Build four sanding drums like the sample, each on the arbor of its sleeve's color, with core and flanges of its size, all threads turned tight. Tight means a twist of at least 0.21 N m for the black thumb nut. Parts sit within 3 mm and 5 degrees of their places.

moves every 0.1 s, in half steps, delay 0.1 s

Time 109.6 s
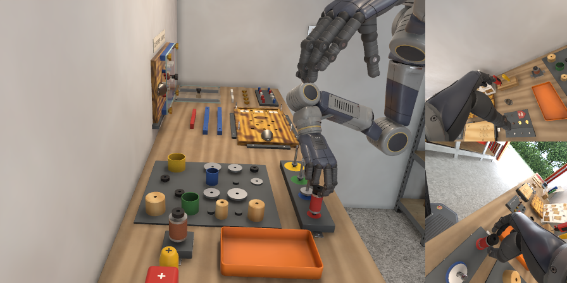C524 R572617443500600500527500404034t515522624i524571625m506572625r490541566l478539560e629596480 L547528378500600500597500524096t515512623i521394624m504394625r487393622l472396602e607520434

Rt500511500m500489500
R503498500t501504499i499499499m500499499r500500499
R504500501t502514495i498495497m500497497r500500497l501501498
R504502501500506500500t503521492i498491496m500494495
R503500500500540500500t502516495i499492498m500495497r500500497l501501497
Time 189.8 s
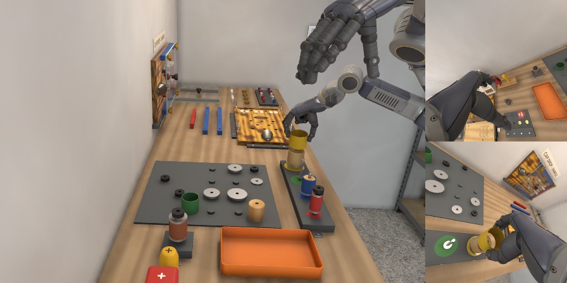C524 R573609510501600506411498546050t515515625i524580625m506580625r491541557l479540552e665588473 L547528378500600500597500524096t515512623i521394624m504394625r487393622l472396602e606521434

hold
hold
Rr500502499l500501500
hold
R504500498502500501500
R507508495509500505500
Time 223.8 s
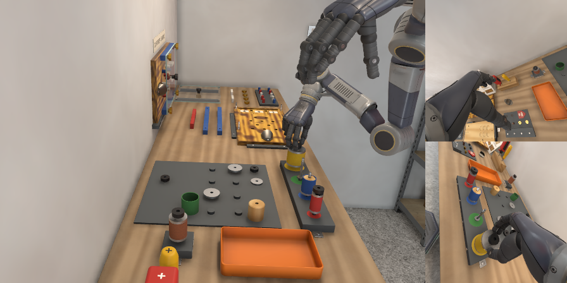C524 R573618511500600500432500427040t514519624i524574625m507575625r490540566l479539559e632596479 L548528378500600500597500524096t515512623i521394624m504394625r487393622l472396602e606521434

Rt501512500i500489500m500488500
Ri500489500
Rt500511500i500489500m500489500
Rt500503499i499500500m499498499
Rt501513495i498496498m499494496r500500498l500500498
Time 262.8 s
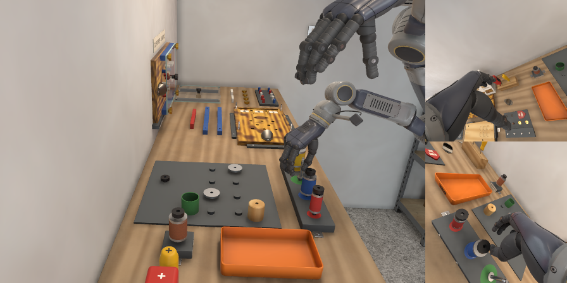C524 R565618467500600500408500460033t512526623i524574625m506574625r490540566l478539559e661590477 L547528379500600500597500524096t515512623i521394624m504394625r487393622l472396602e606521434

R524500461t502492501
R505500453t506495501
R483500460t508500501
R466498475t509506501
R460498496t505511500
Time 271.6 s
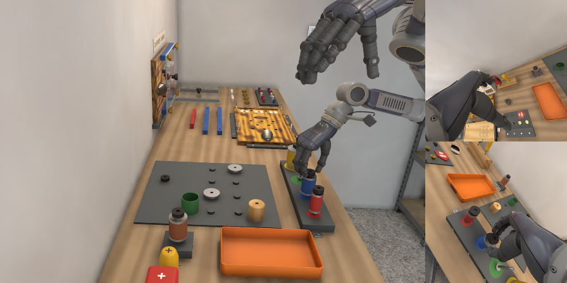C524 R573618466501600500413501451035t515522625i524571625m506571625r490540565l479540557e668587481 L547529378500600500597500524096t515512623i521394624m504394625r487393622l472396602e606521434

R501498498500406500500
R501496498500440500500
R503498500500478500500l501499501
R506500499
hold
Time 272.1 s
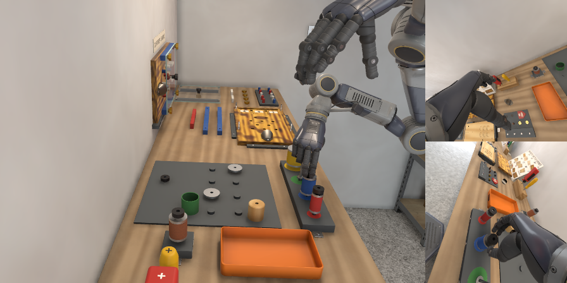C524 R572617466499600500459500409035t515522625i524571625m506571625r490540566l478539559e650594481 L547529378500600500597500524096t515512623i521394624m504394625r487393622l472396602e606521434

hold
hold
hold
R501502498
R501500498
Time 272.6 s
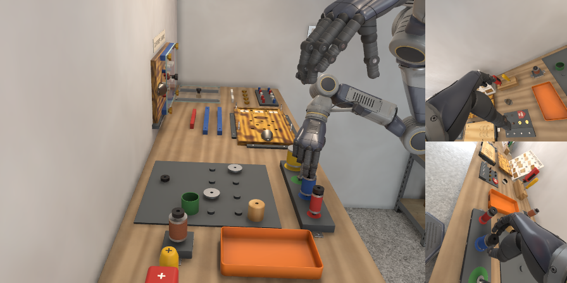C524 R572617466500600500459500409035t515522625i524571625m506571625r490540566l479539560e650594481 L547529378500600500597500524096t515512623i521394624m504394625r487393622l472396602e606521434

hold
hold
hold
R503502500t500509500i500493500m500492500
R503504500t500513500i500488500m500488500
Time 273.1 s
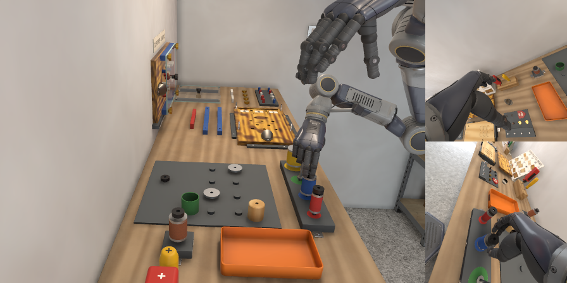C524 R572617466500600500459500409034t515522625i524571625m506571625r490540566l479539560e650594481 L547528378500600500597500524096t515512623i521394624m504394625r487393622l472396602e606521434

Rt500509500i500491500m500492500
R503498500t501507498i499498499m500498498r500500499l500500499
R503500500t502518494i498494497m499494496r500500497l500500498
R503500500500506500500t503527489i498489495m499489494l501500497
R503500500500542500500t503525490r500500497e544486497
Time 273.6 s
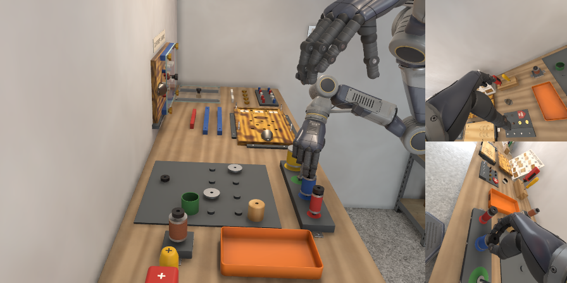C524 R572618466500600500458500409021t515529624i523566625m506565625r490540564l479539558e650594481 L547529378500600500597500524096t515512623i521394624m504394625r487393622l472396602e606521434

R501500498500582500500t503526490i499486496m500486495r500500497l501501497
R501498498500600500500r500500497
R503500500502602501500i498488497r500500497l500500498
R502500501502598501500t507525491m498485494r500500497l500500498e563464479
R500500503500596500500
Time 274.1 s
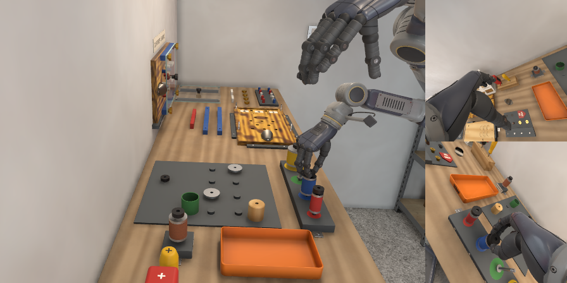C524 R573618465501600500407501464019t510531623i525562625m507567626r490540560l479539555e669586481 L548528378500600500597500524096t515512623i521394624m504394625r487393622l472396602e606521434

R500500503500596500500t511525491m498483493r500501498l500501498
R500500503502596501500
R501498506502570501500t513525491r500501498l500501498
R502498507502532501500
R502498507
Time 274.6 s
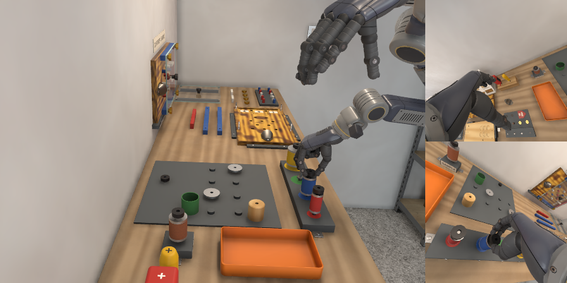C524 R572618465500600499407500536017t508531623i525561624m505566625r490541557l479541552e673583472 L547529378500600500597500524096t515512623i521394624m504394625r487393622l472396602e606521434

Rt515526490r499502499l500501499
Rt515523492i497492497m500485494r499501500
Rt507511498i498497499m500493498r500501500
R502496507t500499500i500501500m499500500r501499500l500499501
Rt500498500i500502500m500502500
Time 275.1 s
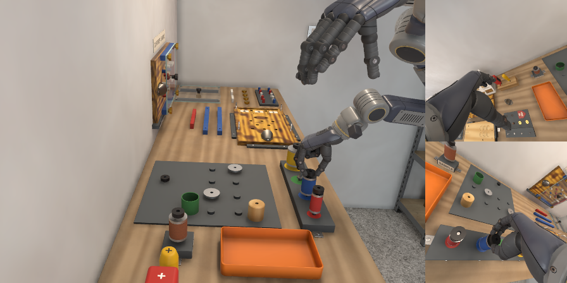C524 R572618465500600500407500537018t509530624i525561625m506567626r490542556l478542551e673583471 L547529378500600500597500524096t515512623i521394624m504394625r487393622l472396602e606521434

R502496507t500497500i500503500m500503500r500499500
R497484513t500497500i500503500m500504500
R488468518501498498500t502490500i500509500m500509500r500500503l501500502
R466470532500496500500t505482500i499517500m500515499r500499504l501500503
R442486548500494500500t505485500m501510499r499501505l500499503
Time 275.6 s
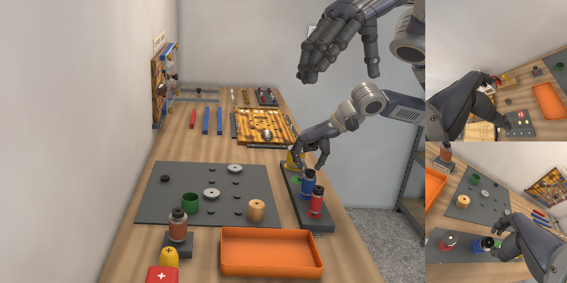C524 R570613468500600500407500537035t509522624i525570625m505575626r491541558l478540553e670585472 L548528378500600500597500524096t515512623i521394624m504394625r487393622l472396602e606521434

R431496560500494500500t504492500i499509500r499500505l500499505
R428500563500494500500r500500504
R430506564500496500500r500499503l501499504
R431512562500496500500i499501500r500500502l501500502
R433520559500494500500
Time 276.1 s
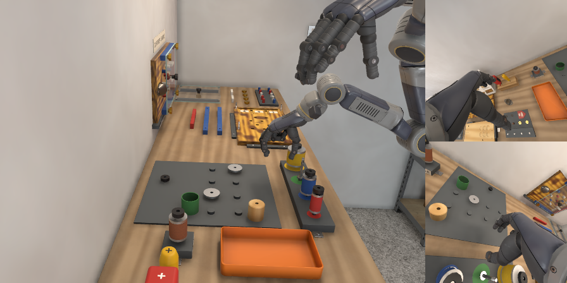C524 R550614484501600500405501532056t514511624i524582625m506582625r490540565l479539559e649594475 L547529378500600500597500524096t515512623i521394624m504394625r487393622l472396602e606521434

R433526559502494501500t501500500r500500501
R433530559500494503500
R435530558500496503500
R440526554502496501500
R446524547502496501500
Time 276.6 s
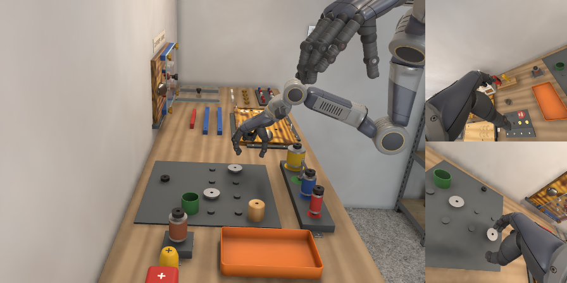C524 R532622501501600500404501527057t515511624i523583625m506582625r490540566l479539559e631596483 L547529378500600500597500524096t515512623i521394624m504394625r487393622l472396602e606521434

R459518534
R475510524500498503500
R490504512
hold
R503498497500500500500
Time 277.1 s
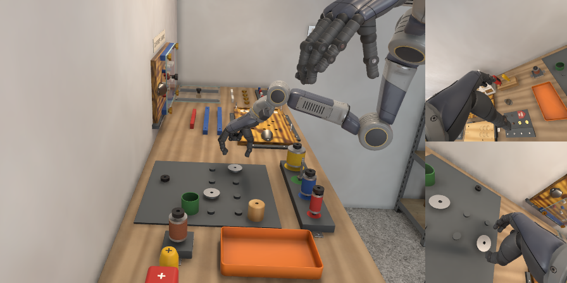C524 R523626508500600500403500525057t515511624i523583625m506582625r490540566l479539559e622595488 L547529378500600500597500524096t515512623i521394624m504394625r487393622l472396602e606521434

hold
hold
R503512497
R503530497
R503546497
R504556495
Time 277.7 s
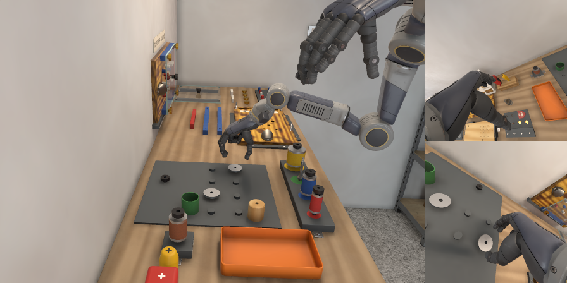C524 R523629508500600500403500525057t515511624i523583625m506582625r490540566l479539559e623595488 L547529378500600500597500524096t515512623i521394624m504394625r487393622l472396602e606521434

R503546497
R503530497
R504514498
hold
hold
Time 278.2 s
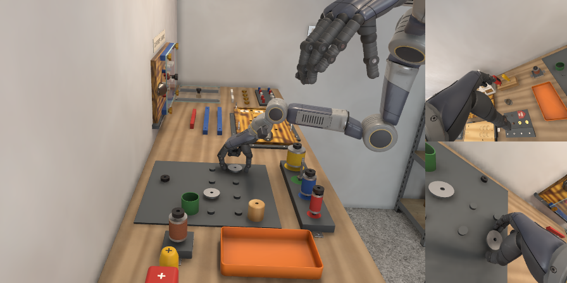C524 R523639507500600500403500525057t515511624i523583625m506582625r490540566l479539559e625596486 L547529378500600500597500524096t515512623i521394624m504394625r487393622l472396602e606521434

hold
hold
R501498498
R501496498
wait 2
R503496500t500502500i500498500m500499500
Rt500506500i500495500m500495500
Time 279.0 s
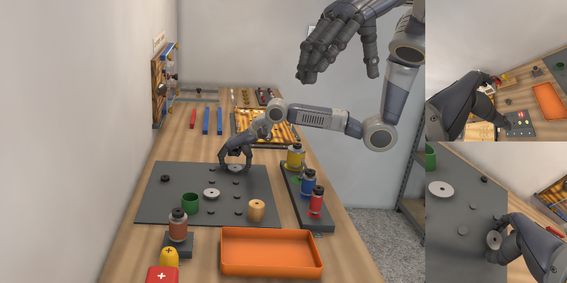C524 R523639507500600500403500525057t515511624i523583625m506582625r490540566l479539559e625596486 L547529378500600500597500524096t515512623i521394624m504394625r487393622l472396602e606521434

hold
Rt500505500i500495500m500495500
Rt500504500i500495500m500495500
Rt500504500
Ri500497500
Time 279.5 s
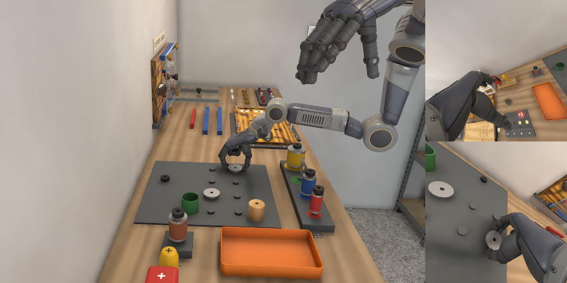C524 R523639508500600500403500525043t515517624i523576625m506575625r490540566l479539559e625596486 L547529378500600500597500524096t515512623i521394624m504394625r487393622l472396602e606521434

Ri500499500
Rt500505500i500498500r500500497l500500498
hold
R503496497t500506499i500497499m500496499r500500497l500500497
R503490497t500506499i500496499r500500497
R501482498r500500497l501501498
R503466500t501506499i499497500r500500497l501501498
